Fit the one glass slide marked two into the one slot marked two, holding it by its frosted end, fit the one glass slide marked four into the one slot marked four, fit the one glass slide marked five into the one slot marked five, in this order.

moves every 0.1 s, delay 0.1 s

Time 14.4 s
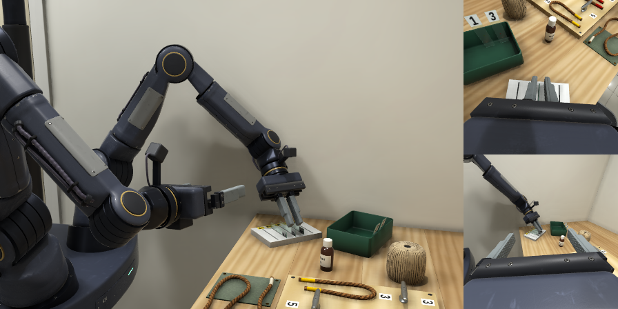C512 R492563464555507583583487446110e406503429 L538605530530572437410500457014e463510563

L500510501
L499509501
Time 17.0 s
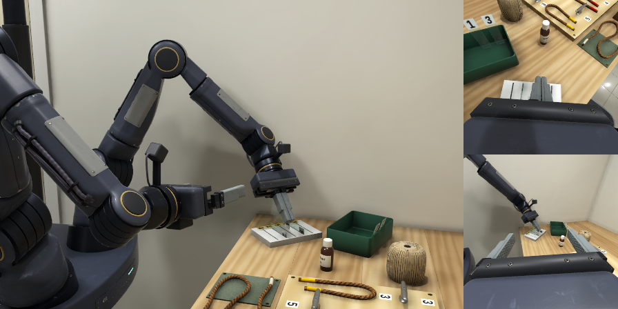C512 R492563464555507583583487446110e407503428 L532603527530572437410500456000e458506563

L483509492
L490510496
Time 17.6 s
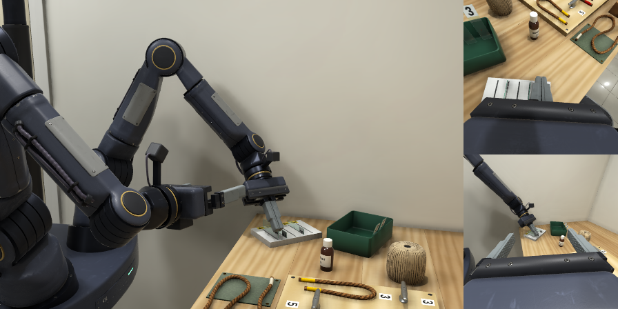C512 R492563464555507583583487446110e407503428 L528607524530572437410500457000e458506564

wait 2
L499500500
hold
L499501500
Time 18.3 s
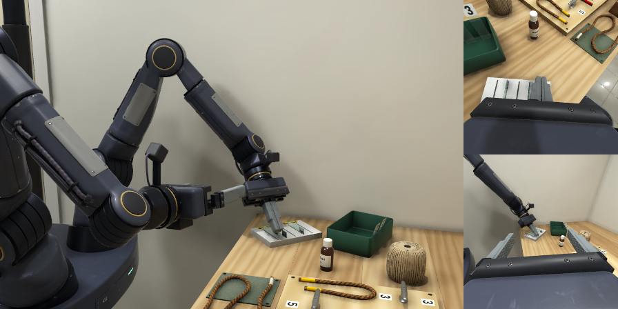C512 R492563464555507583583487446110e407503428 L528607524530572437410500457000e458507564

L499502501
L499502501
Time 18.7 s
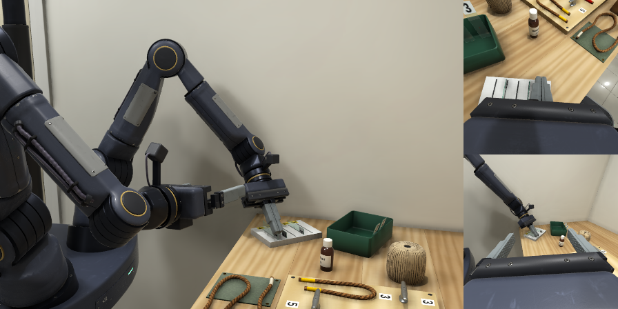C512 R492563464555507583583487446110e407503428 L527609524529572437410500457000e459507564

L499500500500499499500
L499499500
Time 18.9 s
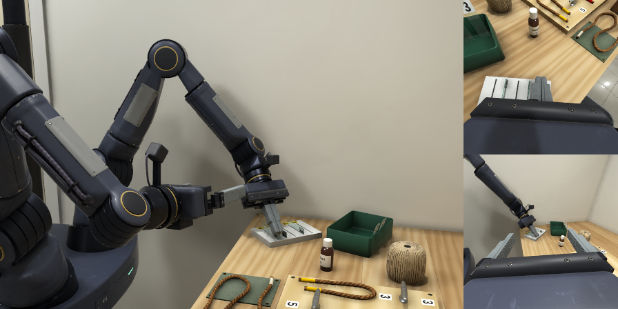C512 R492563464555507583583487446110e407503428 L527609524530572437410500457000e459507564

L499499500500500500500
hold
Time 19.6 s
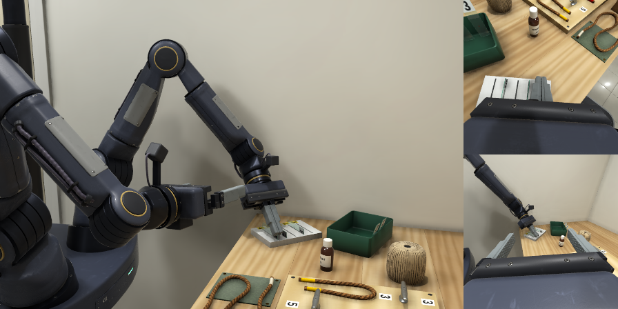C512 R492563464555507583583487446110e407503428 L527609524530572437410500457000e459507564

hold
hold
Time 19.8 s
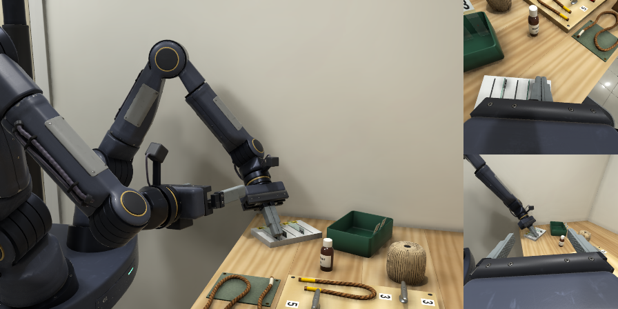C512 R492563464555507583583487446110e407503428 L527610524530572437410500457000e460508564

L500500500
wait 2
L499500501500500500514
hold
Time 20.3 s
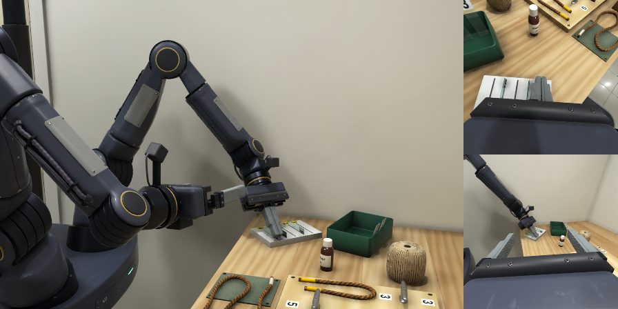C512 R492563464555507583583487446110e407503428 L527610524530572437410500457000e460508564

hold
hold
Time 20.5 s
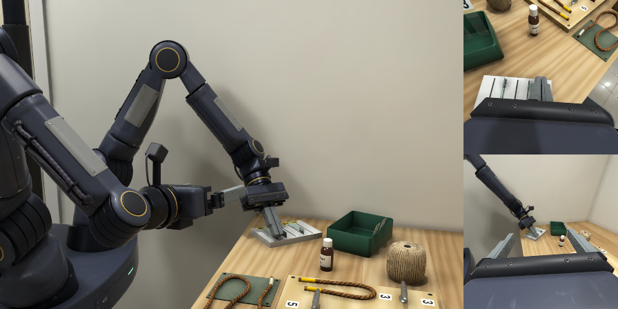C512 R492563464555507583583487446110e407503428 L527610524530572437410500457014e460508564

hold
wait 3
L499494500
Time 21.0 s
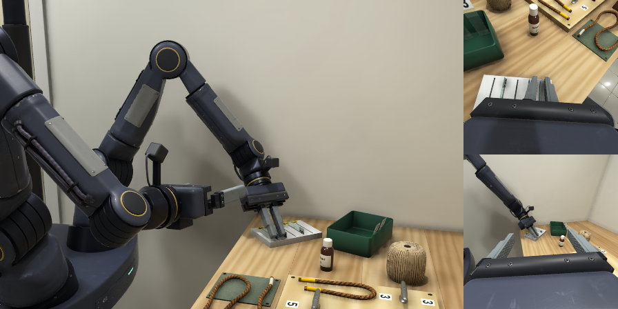C512 R492563464555507583583487446110e407503428 L527611524530572437410500457014e460508564

L500488501
L505482503501500500500
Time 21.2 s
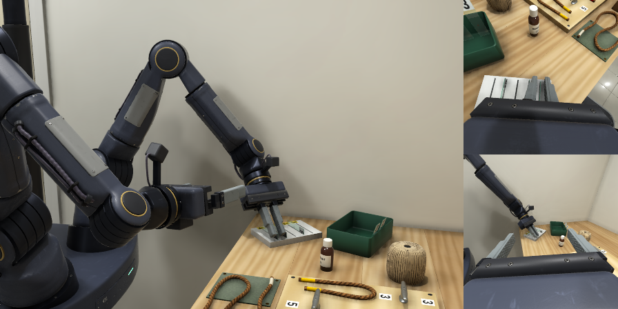C512 R492563464555507583583487446110e407503428 L528608524530572437410500457014e459507564

L512481507503500501500
L522487512505500503500
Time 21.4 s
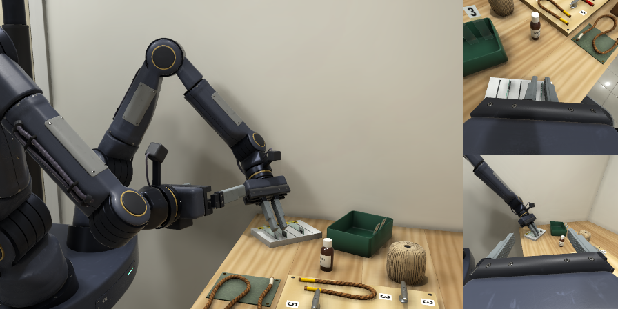C512 R492563464555507583583487446110e407503428 L530604526530573439410500457014e457506563

L530495516507500504500
L530500516507500503500
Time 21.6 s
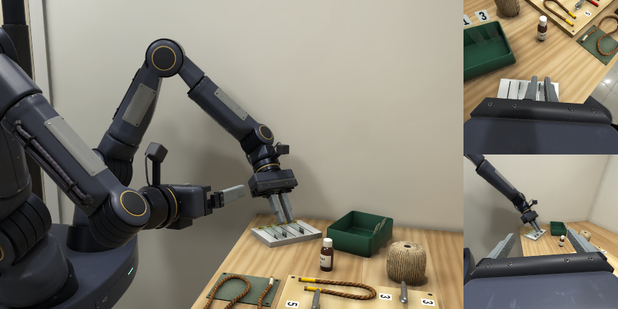C512 R492563464555507583583487446110e407503428 L536603529527577442410500457014e460508560

L524501514505500502500
L515503509503500501500
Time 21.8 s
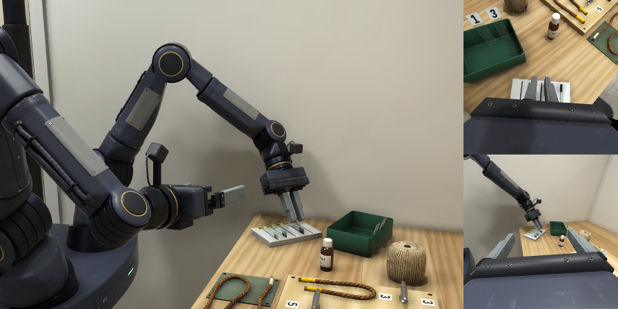C512 R492563464555507583583487446110e407503428 L542603532526580446410500457014e464510558

L507504505
L502503501
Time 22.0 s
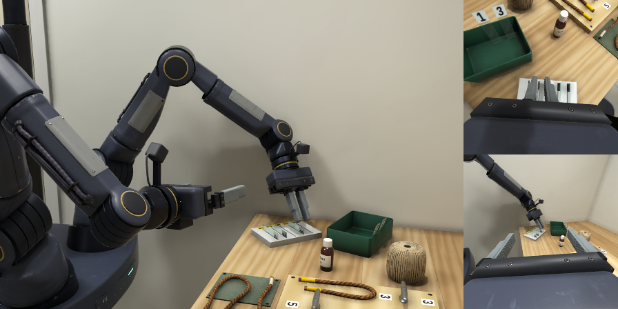C512 R492563464555507583583487446110e406503429 L544604533525581447410500457014e465511558

L500501501
hold
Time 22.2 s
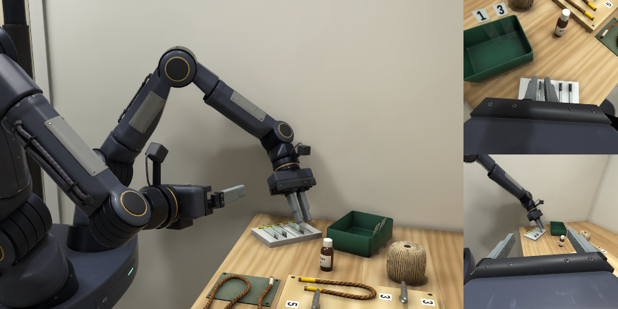C512 R492563464555507583583487446110e406503429 L544605533526581447410500457014e466512557

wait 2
L499504500
L499509500501500501500
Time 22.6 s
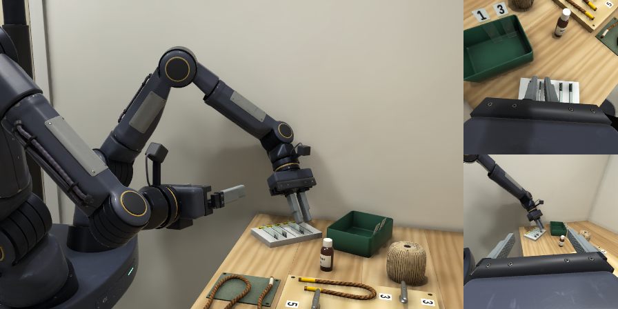C512 R492563464555507583583487446110e406503429 L544605533526581447410500457014e466512558

L499512500e507506494
L500510500e506505495
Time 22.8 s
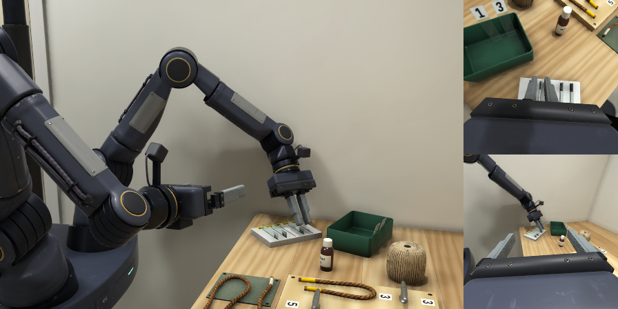C512 R492563464555507583583487446110e407503428 L544607533525581447410500457014e467512557

L499507501e504503498
L499504501
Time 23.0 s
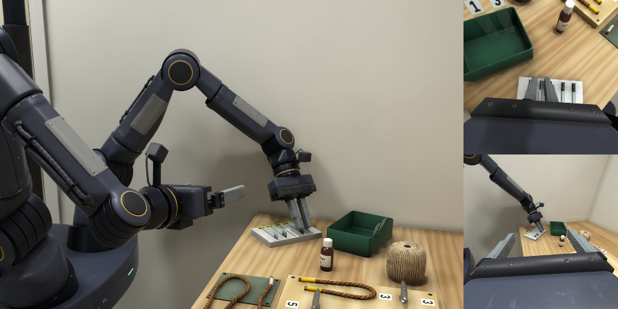C512 R492563464555507583583487446110e406503429 L544610533525581447410500457014e469514556

L499502500
hold
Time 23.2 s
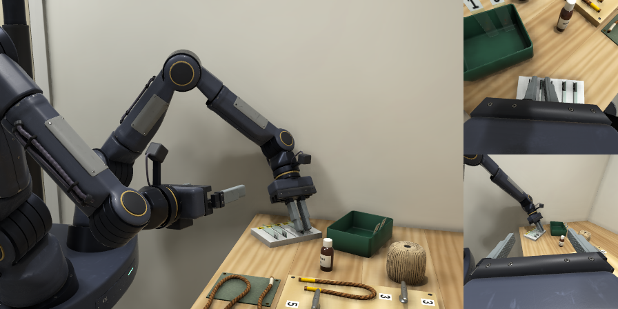C512 R492563464555507583583487446110e406503429 L544611533525581447410499457014e469514556

hold
L499499501500499500486
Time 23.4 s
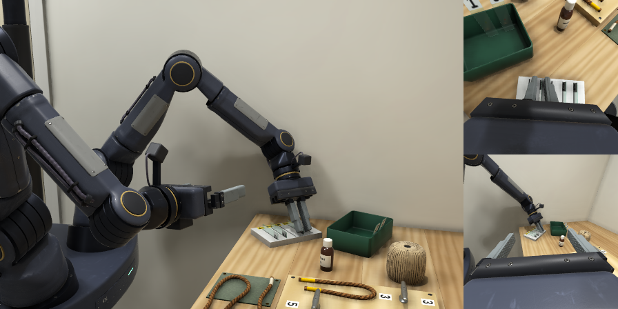C512 R492563464555507583583487446110e407503428 L544611533525581447410500457014e469514556

hold
hold
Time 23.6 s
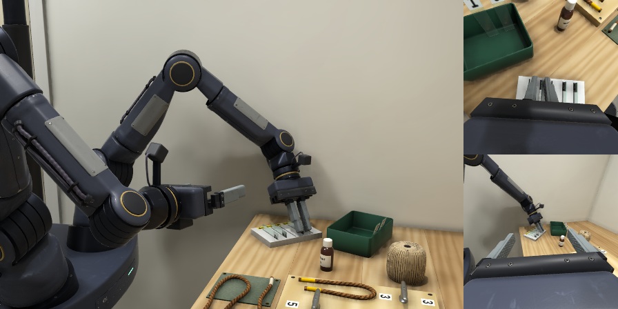C512 R492563464555507583583487446110e407503428 L544611533525581447410499456014e469514556

hold
hold
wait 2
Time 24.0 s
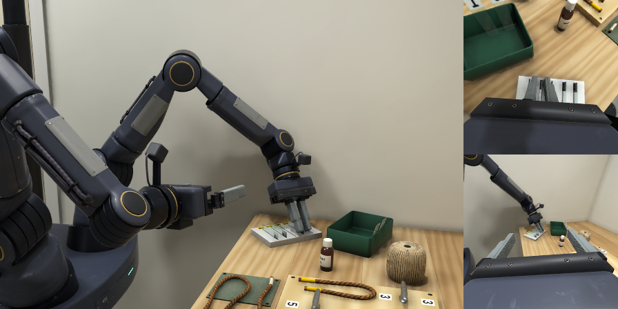C512 R492563464555507583583487446110e407503428 L544611533525581447410499456008e469514556

hold
hold
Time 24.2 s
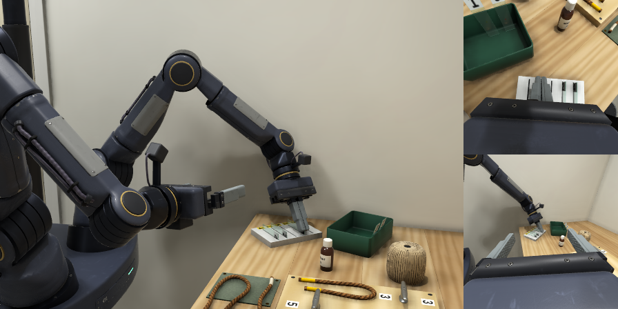C512 R492563464555507583583487446110e407503428 L544611533525581447410499456000e469514556

hold
L499498500
L499496500
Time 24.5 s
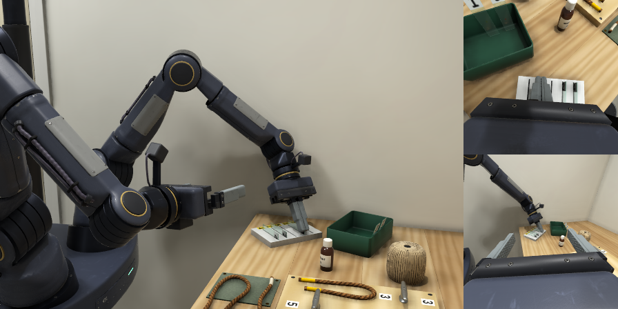C512 R492563464555507583583487446110e407503428 L544611533525581447410499456000e469514556

L499492500
L499490501
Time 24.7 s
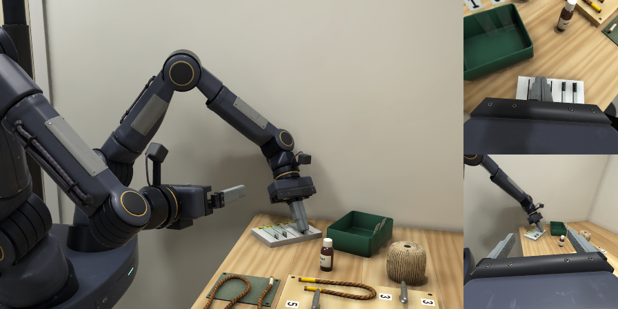C512 R492563464555507583583487446110e407503428 L544610533525581447410499456000e468514556

L499490500
L498491500
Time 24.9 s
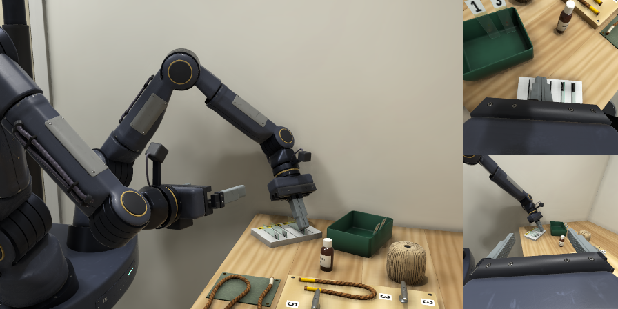C512 R492563464555507583583487446110e407503428 L544608533525581448410500456000e467513556

L493493497500501499500
L488495496
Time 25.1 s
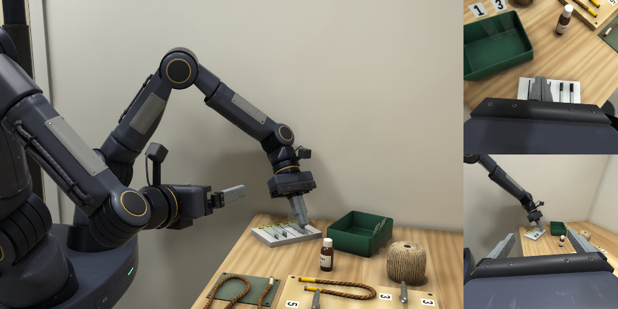C512 R492563464555507583583487446110e407503428 L544606533525581447410499456000e467512556

L486498494
L487501495
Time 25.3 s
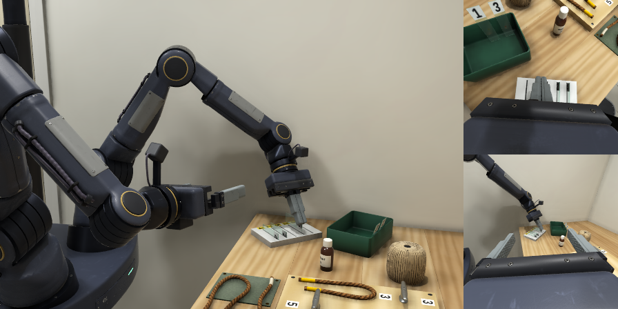C512 R492563464555507583583487446110e407503428 L541605532525581447410500457000e463510557

L492504496
L496505498
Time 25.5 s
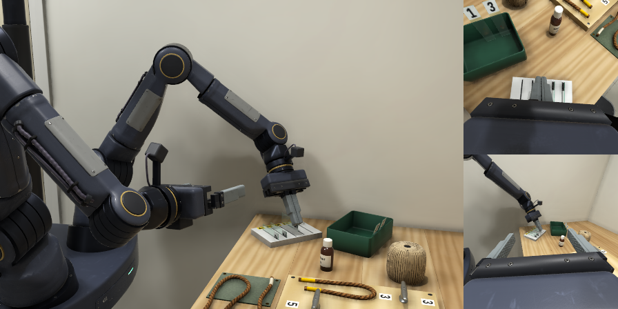C512 R492563464555507583583487446110e407503428 L539606531526581447410500457000e463510557

hold
hold
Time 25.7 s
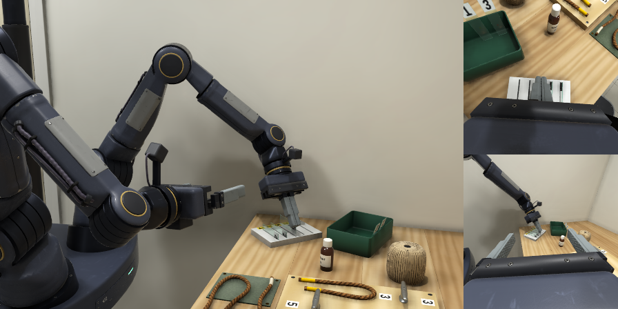C512 R492563464555507583583487446110e407503428 L539607530525581447410500457000e463510557

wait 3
L499500501
L499501501
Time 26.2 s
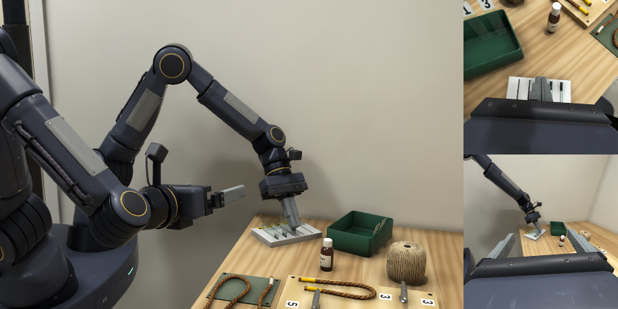C512 R492563464555507583583487446110e407503428 L539607530525581447410500457000e463510557

L499502500
L499502500
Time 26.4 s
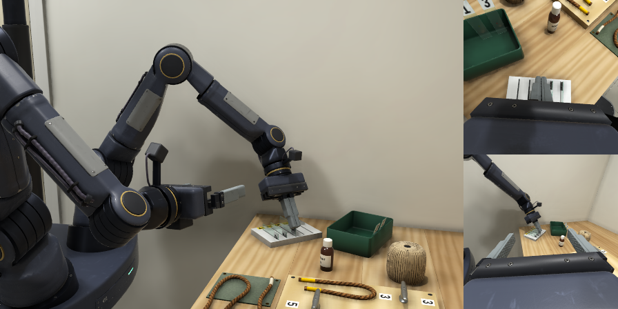C512 R492563464555507583583487446110e407503428 L539608530525581447410500457000e463510557

L499502500
L499502501500499500500
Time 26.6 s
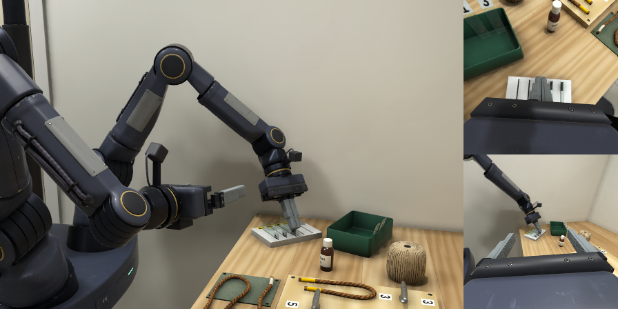C512 R492563464555507583583487446110e407503428 L539608530525581447410500457000e464510557

L499502501
hold
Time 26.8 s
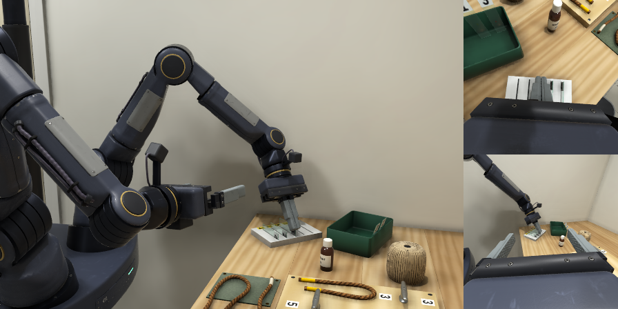C512 R492563464555507583583487446110e407503428 L538609530526581448410500456000e464510557

L500500500
hold
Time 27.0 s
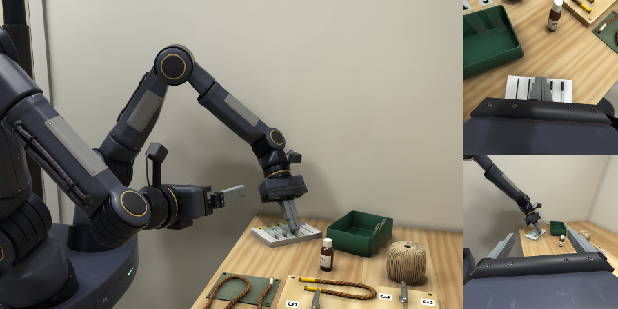C512 R492563464555507583583487446110e407503428 L538609530526581448410500456000e464510557

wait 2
L499501501
L499503501
